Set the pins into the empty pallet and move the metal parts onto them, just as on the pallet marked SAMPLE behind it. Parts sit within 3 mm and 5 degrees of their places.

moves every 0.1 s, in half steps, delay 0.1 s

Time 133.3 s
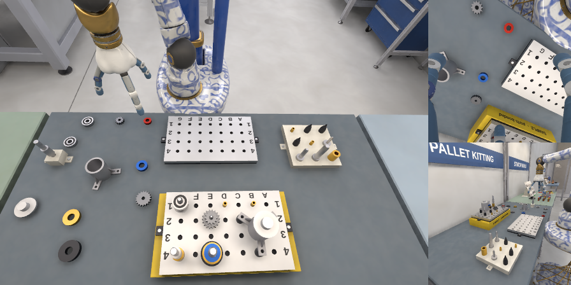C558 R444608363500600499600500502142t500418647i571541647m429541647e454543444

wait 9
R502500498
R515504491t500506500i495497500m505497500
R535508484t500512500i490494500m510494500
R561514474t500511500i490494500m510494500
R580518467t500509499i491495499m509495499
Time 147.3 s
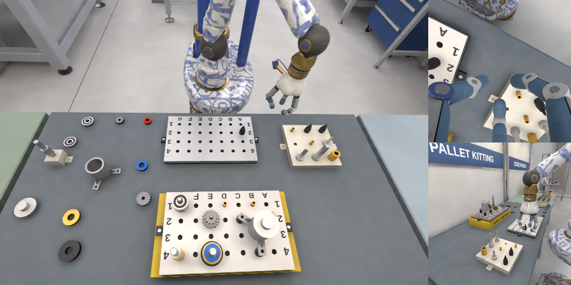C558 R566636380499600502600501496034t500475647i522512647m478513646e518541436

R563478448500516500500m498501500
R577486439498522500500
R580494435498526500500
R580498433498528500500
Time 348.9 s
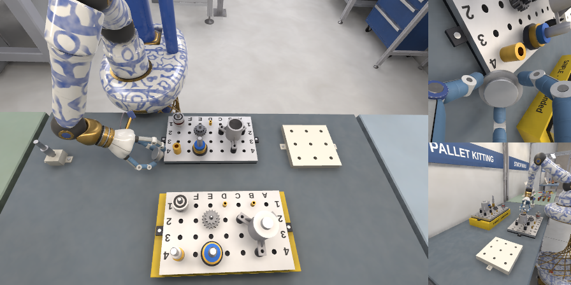C558 R457653338575566506542458420051t500468646i530517647m470517646e443543361

R495506512506510464500e453556454
R495508512506508464500e454562456
R497512510506506470500e458562462
R496516508505506478500t500517494i477488490
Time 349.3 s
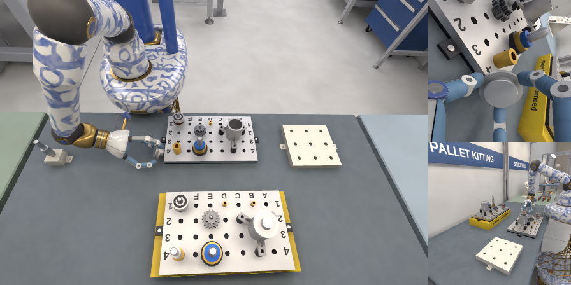C558 R457654341590543503525453415051t500468646i530517647m470517646e433554351

R498514506501504488500
R500508504
hold
hold
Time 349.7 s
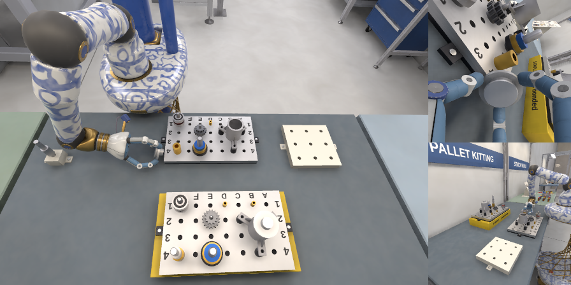C558 R456657342594533501518452414051t500468646i529518646m470517646e428561347

hold
R500506498
R500512498
R500514498500498502500
R500514500
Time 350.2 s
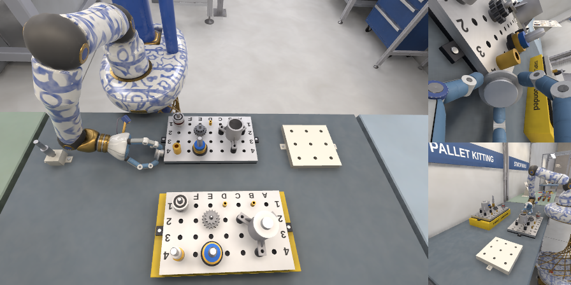C558 R456658342594533501518452414051t500468646i529518646m470517646e428562347

R502508500
hold
Rm524489491
hold
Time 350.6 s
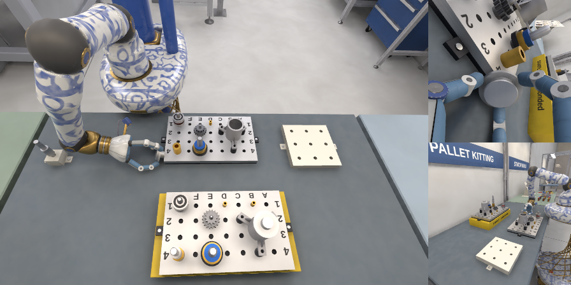C558 R456660342594534502519453414051t500468646i529518646m470517646e428564346

Rt500513496i483490494m518491494
Rt500504499i494497499m506496499
Rt500499500i500501500m499500500
Rt500499500i501501500m499500500
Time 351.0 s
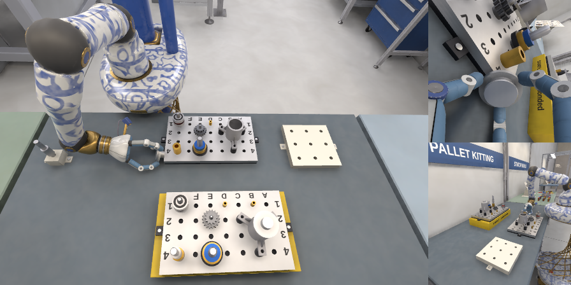C558 R456660342594534502519453414053t500467647i530518647m469518647e428564346

Rt500499500i501501500m499501500
Rt500498500i502501500m499501500
Rt500493500i504502500m496503500
Rt500492500i504502500m494504500
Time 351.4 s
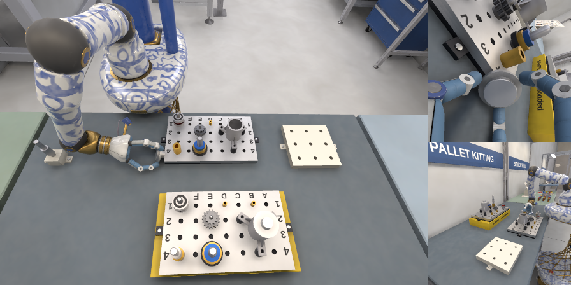C558 R456660342594534502519452414058t500465647i532519647m467519647e428564346

Rt500495500m496502500
Rm499501500
Ri501500500
Ri501500500
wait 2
R492496500
R484492501
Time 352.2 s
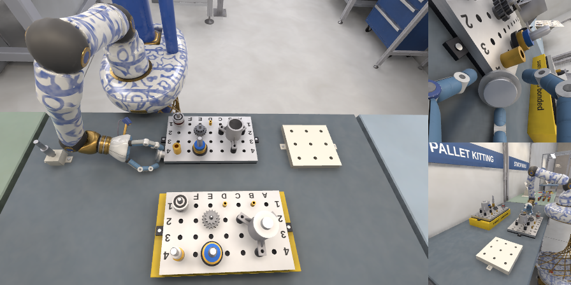C558 R456660342594534502519452414067t500459647i535521647m464521647e428564346

R482486499500500508500m500499500
R486482499501500518500
R492482500500500528500
R494484500500500532500e548440537
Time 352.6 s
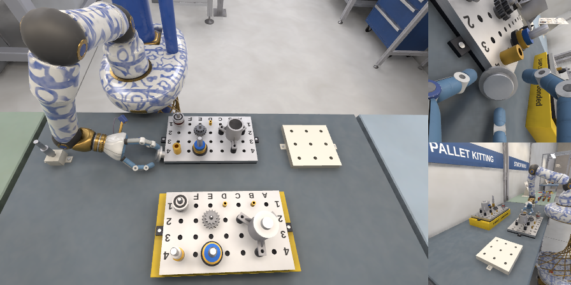C558 R453658341592540502522454414067t500459647i536521647m463521647e429559348

R498484500500498534500
R500486500500498534500
R500486502500500534500
R500488502500500536500
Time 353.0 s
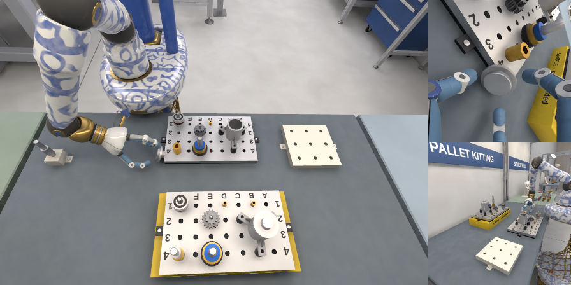C558 R452655341579561502533460414067t500459647i536521647m463521647e439546357

R502488500500498536500
R504488500500498534500
R504488500500498534500
R504488500500500536500e544466564
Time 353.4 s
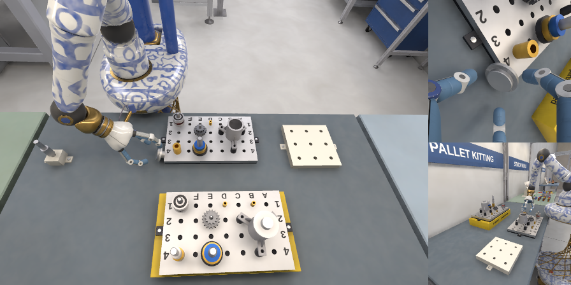C558 R452653342561579501542470414067t500459647i536521647m464521647e448535370

R504488500498500536500e545472562
R508490500498498536500
R512492501500498534500
R514494499500500534500
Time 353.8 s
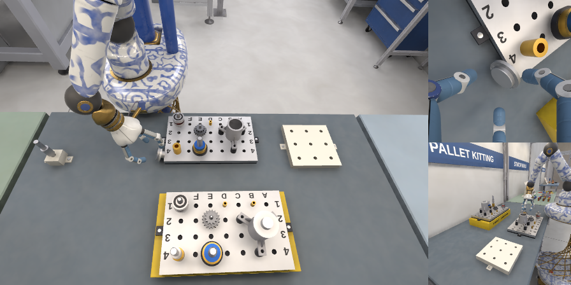C558 R452651342538592501549481415067t500459647i536521647m464521647e456529383

R516498499500500534500
R516502499500500532500
R510502499499500520500
hold
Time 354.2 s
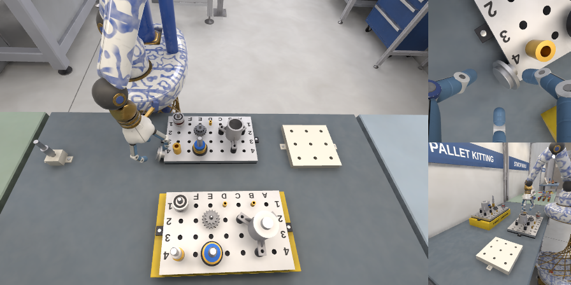C558 R455650342515599501552493415067t500459647i536521647m464521647e466529392

hold
hold
hold
hold
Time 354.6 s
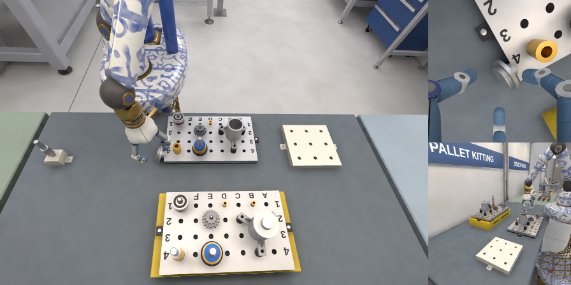C558 R456650342512599500552494415067t500459647i536521647m464521647e468529394

R496510500
R494522500
R494524498
R494520498
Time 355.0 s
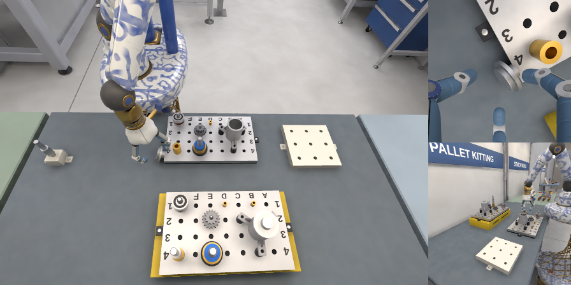C558 R455653342512599501552494415067t500459647i536521647m464521647e468530392

R488510499e501508490
R482500499e498502496
R478492499e492496496
R476490499
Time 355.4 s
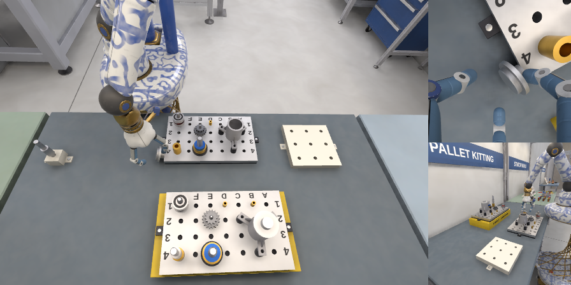C558 R452655341512599500552494415067t500459647i536521647m464521647e468532389

R476492499
R476496499
R476496499
R476496501
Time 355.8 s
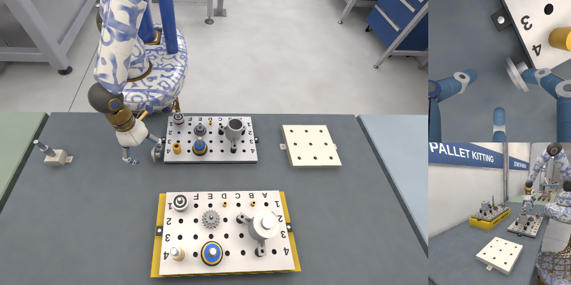C558 R447654341512599500552494415067t500459647i536521647m464521647e466531388

R478496501
R480496499
R488496499
R496498500
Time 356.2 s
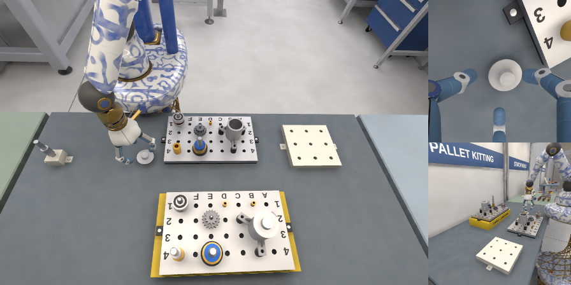C558 R442653341512599500552494415067t500459647i536521647m464521647e463530387

hold
hold
R510504497498488504500t500498500i502501500m499501500
R520508495496474508500
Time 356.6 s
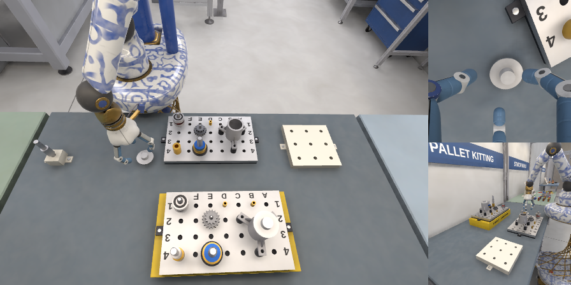C558 R442653341511599500553494415067t500459647i536521647m464521647e463530387

R520512495499468512500e529514508
R514516495499468512500e530518504
R508528498499474510500
R504536500498480508500
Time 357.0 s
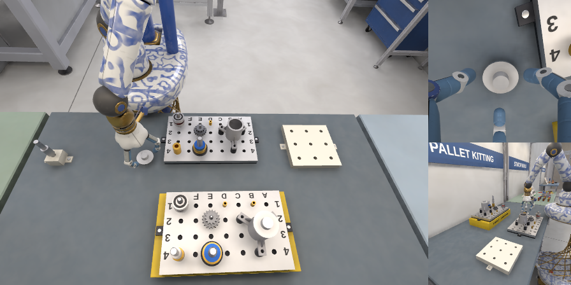C558 R446656340503600500571498430070t500457647i537522647m463521647e468532388

R502536500
R500528500
R498514500500500500500
hold
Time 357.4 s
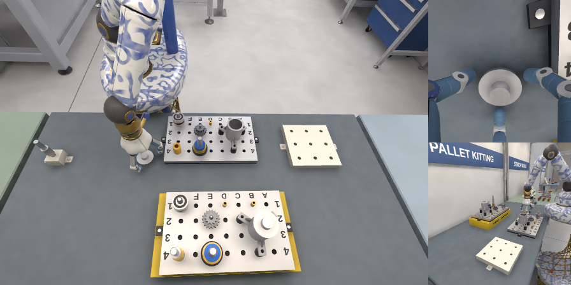C558 R446663340500600500575500434070t500457647i537522647m463521647e470537384

R500500502
hold
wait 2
Rt500505500i496497500m505498500
hold
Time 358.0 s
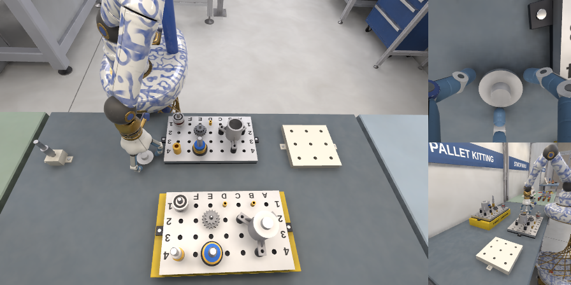C558 R446663340500600500576500434070t500457647i537522647m463521647e470537384

Rt500505500i496497500m505497500
Rt500505500i495497500m505497500
Rt500505500i495498500m505497500
Rt500506500i495497500m505497500
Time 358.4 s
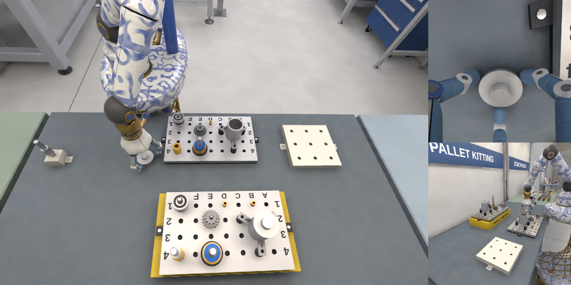C558 R446663340500600500576500434059t500463647i533519647m468519647e470537384

Rt500506500i499500500m500499500
Rt500504499i494497498m506496498
Rt500510496i485492494m515491494
Rt500516493i477486490m523487490
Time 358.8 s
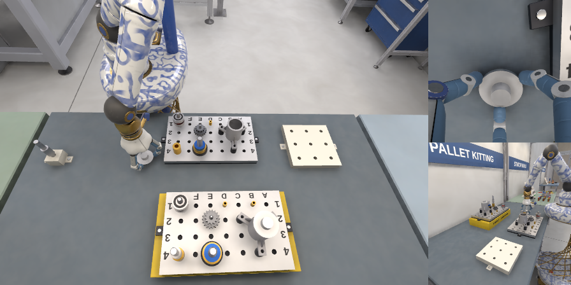C558 R446663340500600500576500434053t500467647i531518647m470517647e470537384

R500490500t500518493i477486490m524487490
R500472500t500517494i477487491
R508448500
R520424503e501464562
